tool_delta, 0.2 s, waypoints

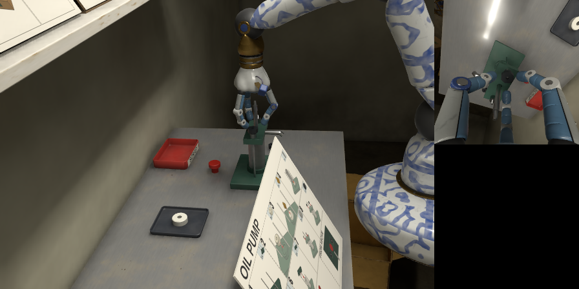R 56 520 1112, -1 100 0, -96 -1 29, 39, tips 0 -28 147, 24 14 147, -24 14 147. Base. Camera 721, -4 47 88, 100 8 0

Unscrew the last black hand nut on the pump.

R500502504500500500501i501500501m500500500 B500500500
